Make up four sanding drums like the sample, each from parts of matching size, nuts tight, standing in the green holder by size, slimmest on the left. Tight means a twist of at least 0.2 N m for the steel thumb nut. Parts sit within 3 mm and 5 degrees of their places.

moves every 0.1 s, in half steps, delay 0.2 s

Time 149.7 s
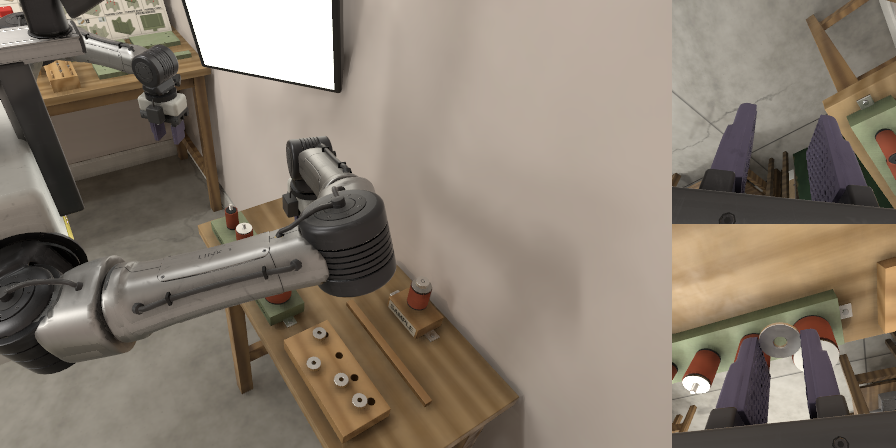C543 R491675427500600500543500410025e508604351 L407670499500600500597500477039e328624523

R408518565e467506589
R410520565
R410520565
R410520565
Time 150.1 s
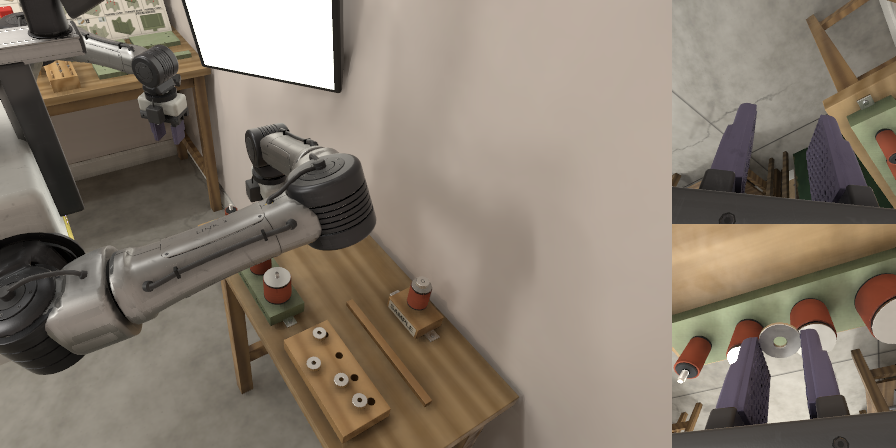C543 R470679442500600500543500410025e500605375 L407670499500600500597500477039e328624523

R413522560
R422524552e450518572
R442526539e459514554
R464522527
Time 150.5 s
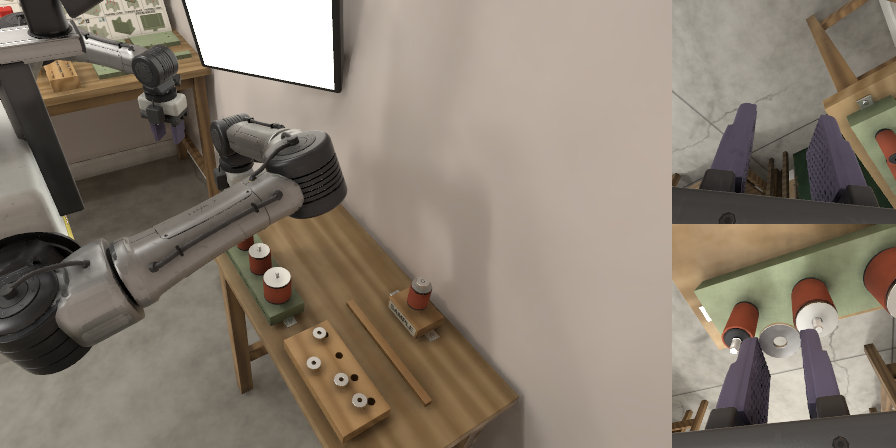C543 R453683454500600500543500410025e493609388 L406670499500600500597500477039e328624523

R484514513
hold
hold
hold
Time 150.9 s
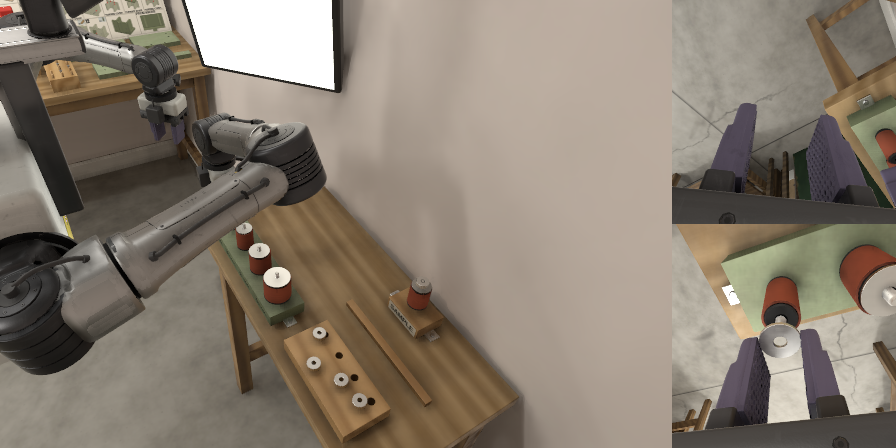C543 R444687461500600500543500410025e486612397 L406670499500600500597500477039e328624523

R500506500500500498500
R500510500
R500512498502500498500
R500514498
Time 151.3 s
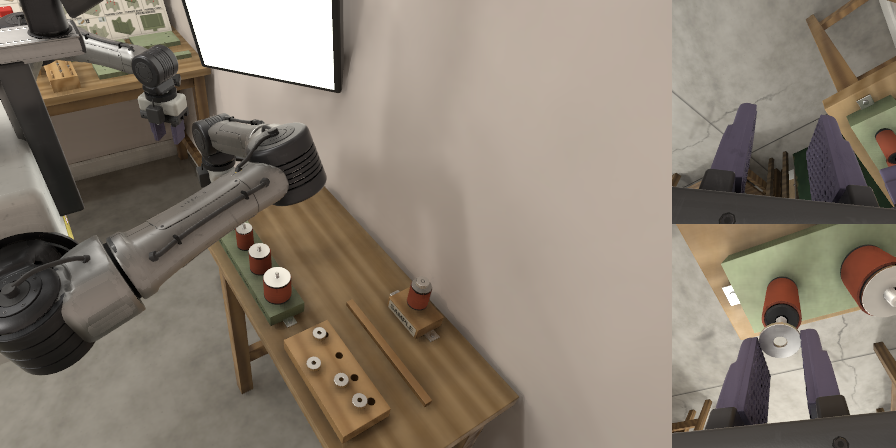C543 R444688461501600500543500410025e486612397 L407670499500600500597500477039e328624523

R500518500
R500518500
R500514500
R500510500
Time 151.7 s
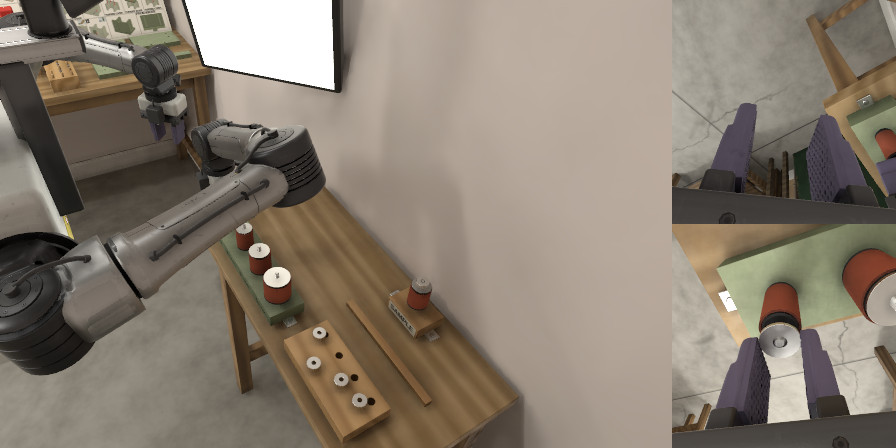C543 R444691460501600501543500410025e486614398 L407670499500600500597500477039e328624523

hold
hold
hold
R500500500500500500510
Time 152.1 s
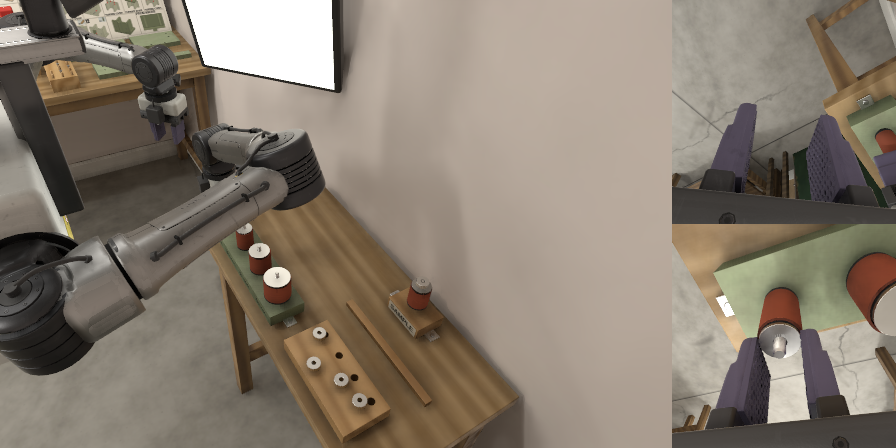C543 R444693461501600501543500410025e486615398 L406670499500600500597500477039e328624523

hold
hold
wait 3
R500486500500498500500
R502462498500494500500
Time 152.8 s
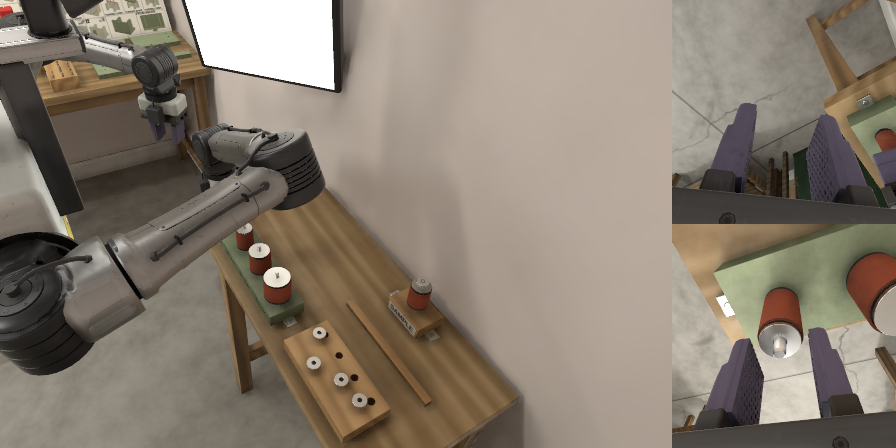C543 R444693461501600501543500410035e486615398 L406670499500600500597500477039e328624523

R508436488500486500500
R522418474500474500500e522448462
R537424455498466500500e535452443
R553444434498464500500e548464425
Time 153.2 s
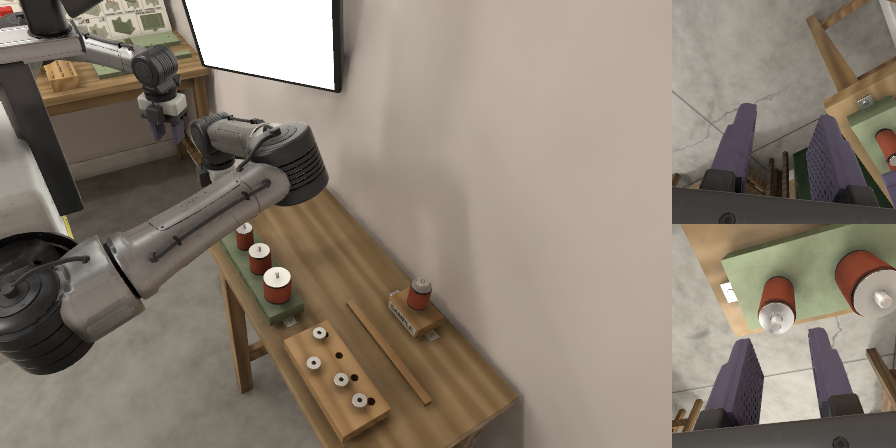C543 R445684459501600501550500413035e487611396 L406670499500600500597500477039e328624523

R561470420498464500505e556482411
R566490415500462500500e554492405
R568508413498462500500e550502404
R568518413498462500500e546510403
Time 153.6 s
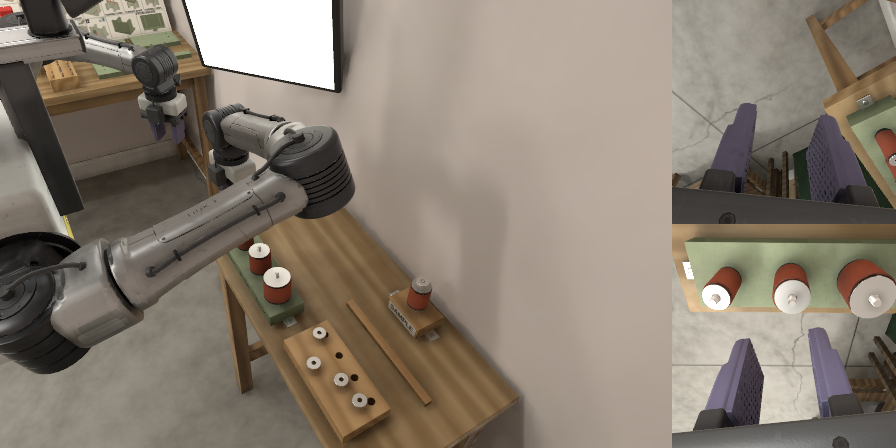C543 R456673445501600501571500429035e496603381 L407670499500600500597500477039e328624523

R566524415498462500500e540516404
R564528416498464500500e534520405
R564528416500464500500e529522399
R566528415500464500500e521518399
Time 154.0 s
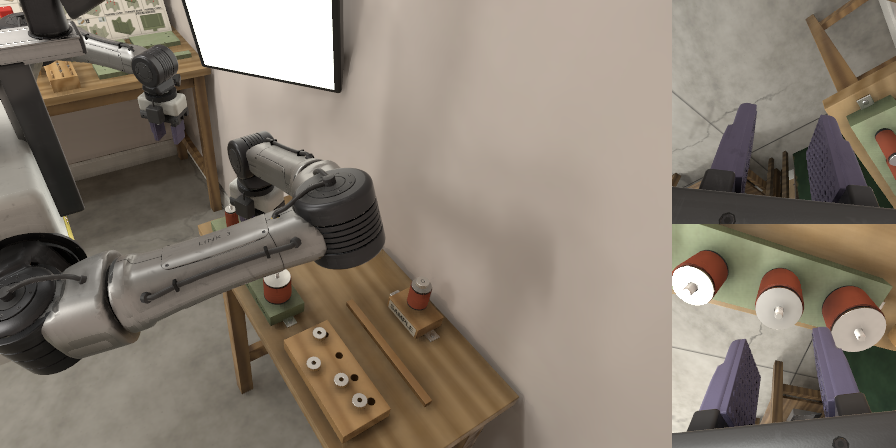C543 R471677426501600501588500452040e506605360 L406670499500600500597500477039e328624523

R566530415498462500500e515518400
R565530418498462500500e509520401
R565532418498462500500e503524404
R565536418500464500500e498524405
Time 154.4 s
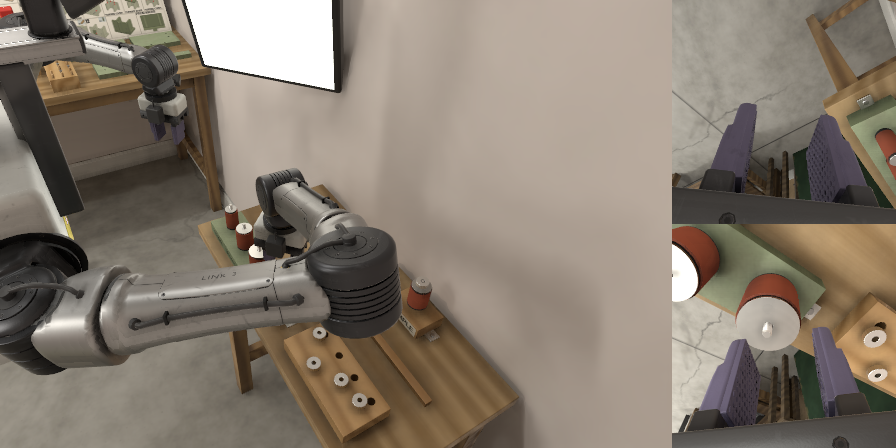C543 R484683408500600501597500478040e510609338 L407670498500600500597500477039e328624523

R562540422500464498500
R555544430500466498500
R541542446498472500500
R526538465498480500500
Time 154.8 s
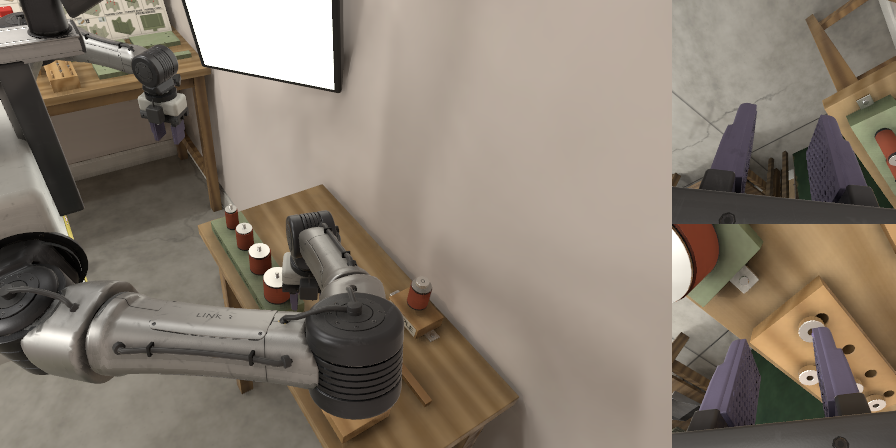C543 R497691391500600501600500504040e510614318 L407670498500600500597500477039e328624523

R513528483500488498500
R505514495500494498500
R500504500500498500500
hold
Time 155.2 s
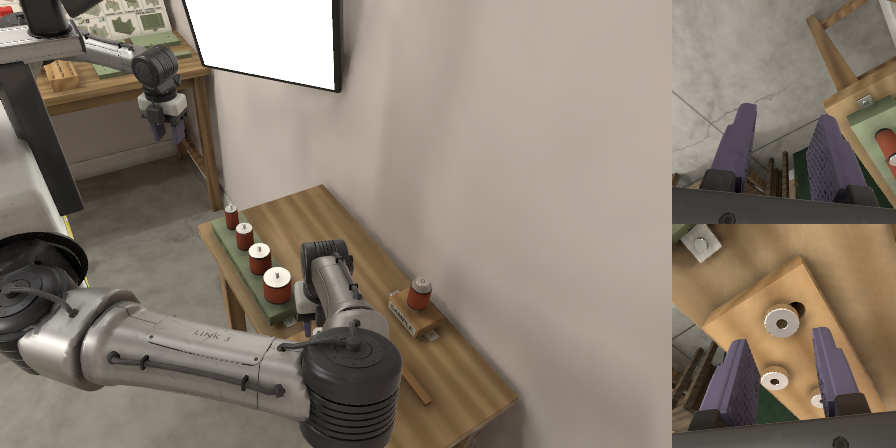C543 R502698384500600500598500517040e509619310 L406670499500600500597500477039e328624523

hold
R499518508
R497538515
R496544513e507518527
R497536505e504510513
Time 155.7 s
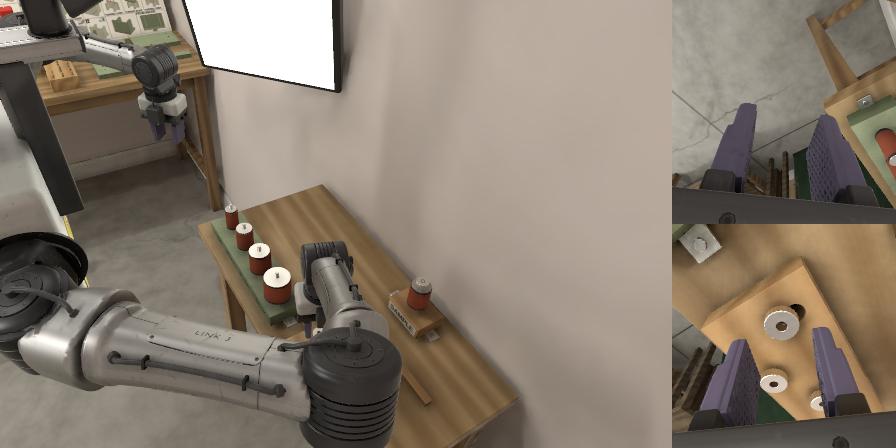C543 R502700385500600500598500518040e509620311 L407670498500600500597500477039e328624523

R500520500
R502508498
hold
R500500500500500500475
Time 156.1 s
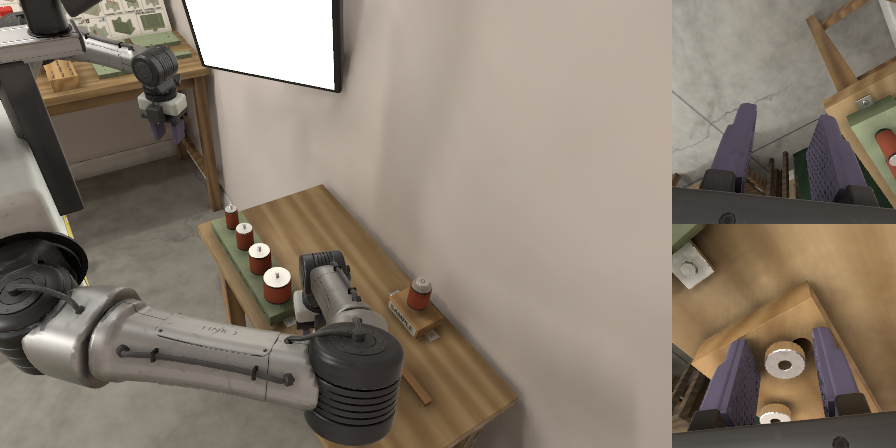C543 R502707386500600500598500518040e510623315 L407670499500600500597500477039e328624523

hold
hold
hold
hold
hold
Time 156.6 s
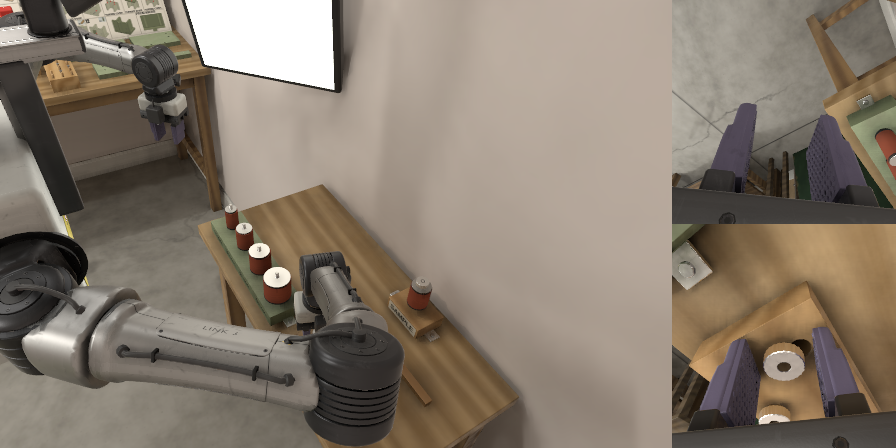C543 R502707386500600500598500518040e510623315 L406670499500600500597500477039e328624523

hold
hold
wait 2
R500474500500496500500
R497446505500492500500
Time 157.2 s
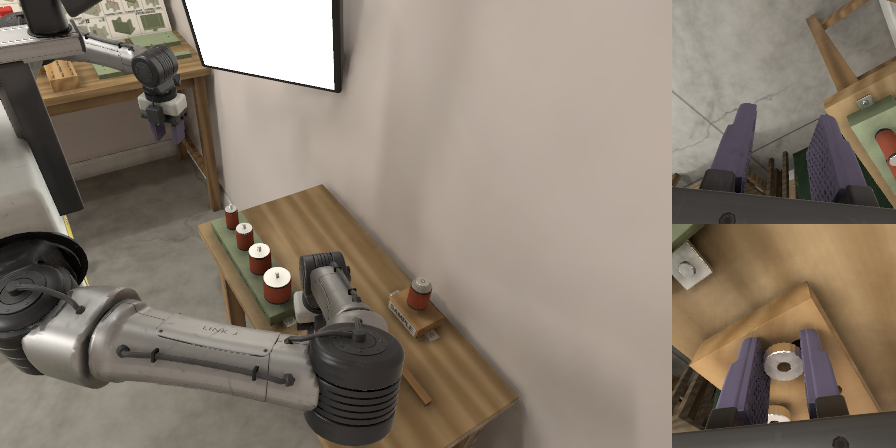C543 R502707386500600500598500518025e510623315 L406670499500600500597500477039e328624523

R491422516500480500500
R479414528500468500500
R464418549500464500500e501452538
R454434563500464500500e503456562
